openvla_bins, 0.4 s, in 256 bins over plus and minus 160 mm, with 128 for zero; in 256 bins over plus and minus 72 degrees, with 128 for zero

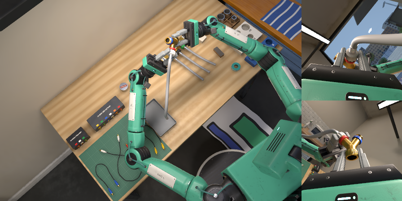R 106 -259 1156, -79 43 -44, -13 -81 -57, 33. L 86 -197 1124, 69 -44 -58, 72 32 61, 34. Camera 2332, -11 -35 -93

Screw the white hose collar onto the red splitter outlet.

128 128 128 128 128 128 0 129 129 129 135 86 142 66
